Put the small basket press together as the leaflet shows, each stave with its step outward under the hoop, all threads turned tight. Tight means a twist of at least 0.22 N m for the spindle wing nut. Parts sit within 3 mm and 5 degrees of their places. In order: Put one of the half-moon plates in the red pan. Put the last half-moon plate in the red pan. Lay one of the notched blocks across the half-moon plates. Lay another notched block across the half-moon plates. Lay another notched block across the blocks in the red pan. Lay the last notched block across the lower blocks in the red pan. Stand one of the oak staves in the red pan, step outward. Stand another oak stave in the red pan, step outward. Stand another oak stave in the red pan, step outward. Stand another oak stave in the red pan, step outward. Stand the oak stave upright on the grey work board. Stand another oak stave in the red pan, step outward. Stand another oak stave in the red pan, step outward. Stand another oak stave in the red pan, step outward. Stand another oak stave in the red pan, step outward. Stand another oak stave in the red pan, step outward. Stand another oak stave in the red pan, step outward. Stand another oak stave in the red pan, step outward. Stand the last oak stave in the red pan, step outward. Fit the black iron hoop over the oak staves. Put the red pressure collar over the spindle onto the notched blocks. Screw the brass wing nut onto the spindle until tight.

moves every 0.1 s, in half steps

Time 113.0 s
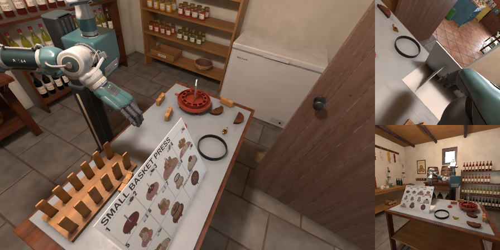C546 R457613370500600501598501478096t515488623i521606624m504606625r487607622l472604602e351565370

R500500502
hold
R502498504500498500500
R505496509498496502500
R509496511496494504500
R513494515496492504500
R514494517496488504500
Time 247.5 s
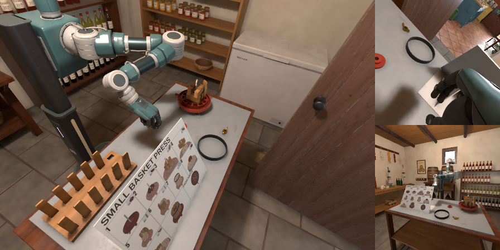C546 R473638382501600499597499475027t515526625i524568626m507568626r490541566l479539560e493581453

R418514390500526502500
R420514390500526500500
R427518399500526500500
R438520414500522500500
R459520446500514502500
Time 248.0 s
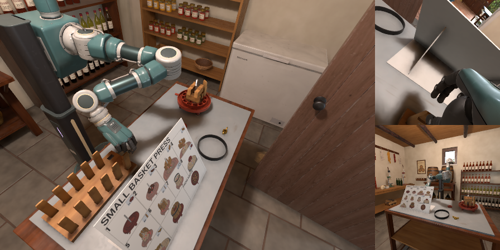C546 R455643356500600500589500455027t515526625i524568626m507568626r490541566l479539560e492582416

R478516474
R493508493498502500500
R498502500498502500500
hold
hold
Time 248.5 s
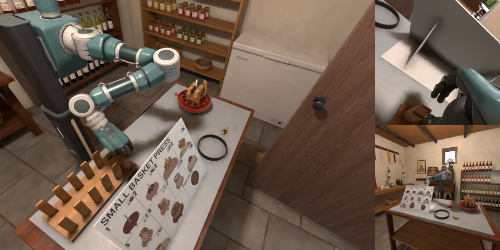C546 R453645354500600500588500453027t515526625i524568626m507568626r490541566l479539560e490582411

hold
hold
R500500504
hold
R500500504
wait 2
R497502508
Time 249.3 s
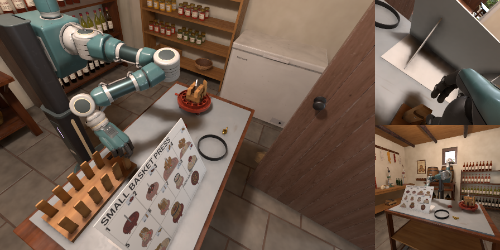C546 R454645354500600500588500453027t515526625i524568626m507568626r490541566l479539560e490582412

R497506514500498500500
R497512512
R497514506
R498510500
hold
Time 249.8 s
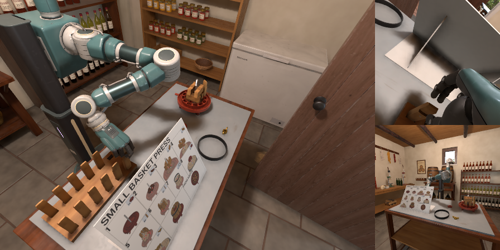C546 R453648355500600500589500454027t515526625i524568626m507568626r490541566l479539560e490582412

hold
hold
R500510502t500506500i500494500m500494500
R500520502
R498520502t500506500i500494500m500494500
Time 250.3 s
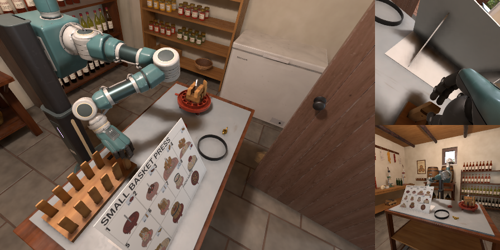C546 R454650355500600500589500454017t515531625i524563626m507563626r490541566l479539560e490582411

R498512502t500505500i500494500m500494500
R498506502t500505500i500494500m500494500
Rt500505500i500494500m500494500
Ri500494500m500494500
Rt500505498i499498499m499498498
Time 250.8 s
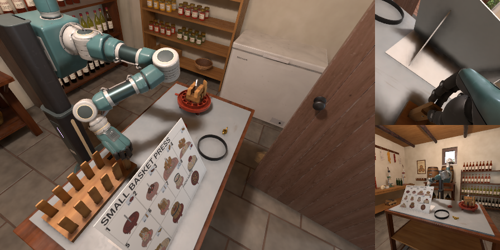C546 R453652355500600500589500454008t515533625i524556626m507556627r490541566l479539560e490582411

Rt501510496i499497498m499496497r500500498l500500498
Rt502516494i498495497m499495496r500500497l500500497
R498490502
R498478502t501513496i499493498m500494497r500500497l501500497
R498464502r500500497
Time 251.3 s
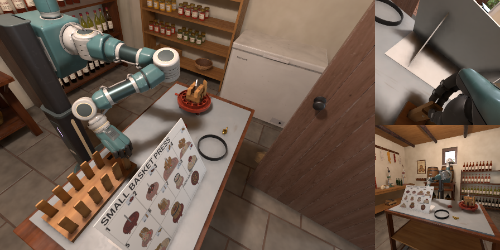C546 R453649355500600500589500454006t515536624i524557626m506557625r490540562l479539556e490582411

R500458504l501501498
R502464504500498500500r500500497l500500498
R505472511500494500500
R521470530500478500500r500501497l500500498
R541464554500462500500
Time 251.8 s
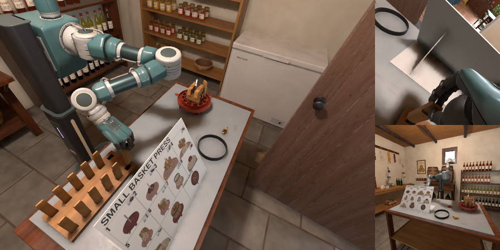C546 R457640360500600499593500464006t515535624i524557626m507557625r490541558l479539553e492582416

R561464578500446500500e517494572
R572466593502434498500r499501498l500501499
R577466600502430498500
R577466600500428500500e499408600
R577468600502428500500r500501499l500501499e487362599
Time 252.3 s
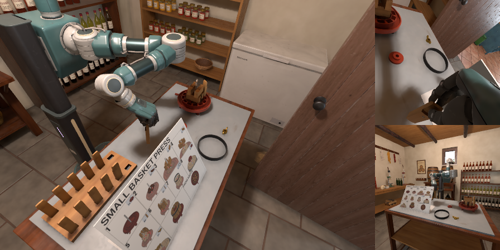C546 R475632384499600500598501521006t515535624i524557626m507557625r490542557l478540552e495578439

R581462604502422498500e469348596
R579460602500424498500e456370588
R578466596500430498500e446382567
R578464596500430498500e444406557
R578464596500430498500
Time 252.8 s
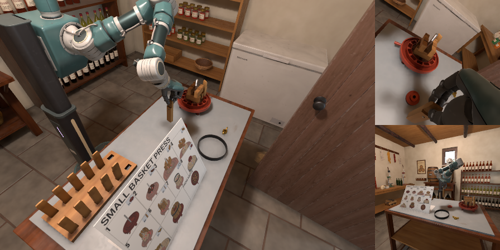C546 R497622411500600499562501579006t515535624i524557626m507557625r490543556l478541551e482543461

R578466596500430500500e468472547
R577468598502430500500e469468527
R576466595502430498500e476474518
R574464595502430498500e482474502
R576466595502430500500e493484493
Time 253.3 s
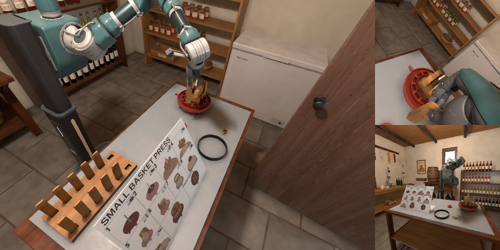C546 R518614437500600500501500600006t515535624i524557626m507557625r490543556l478541551e474536470

R576466595502430498500e502490478
R574468591500432498500e514506475
R568468585500438498500e523514466
R550476565502454498500e525520470
R530482541502470498500e522522480
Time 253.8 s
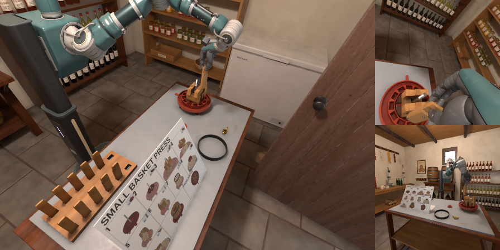C546 R535607458500600500452500588006t515535624i524557626m507557625r490543556l478541551e477536464

R510490517
R500496504
R496498500502500498500
hold
hold
R496500498500500500500
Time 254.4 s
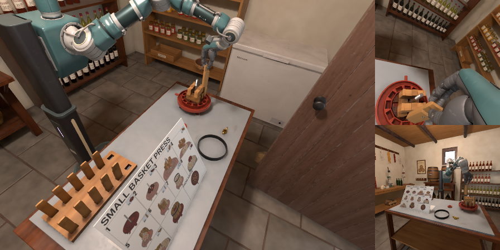C546 R536606460500600500446500584006t515535624i524557626m507557625r490543556l478541551e478537464

hold
hold
R494498495
hold
hold
